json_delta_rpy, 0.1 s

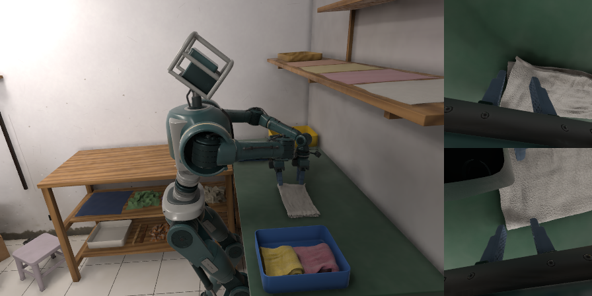R 397 144 44, 7 -11 -99, -10 -99 11, 40. L 496 135 43, -10 -10 -99, -8 -99 10, 40. Base. Camera 55 -1073 723, 5 93 -36, 99 -8 -7

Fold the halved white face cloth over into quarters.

{"right": {"position": {"x": 0.2, "y": -0.1, "z": -2.1}}, "left": {"position": {"x": -0.3, "y": 0.5, "z": -1.7}}}
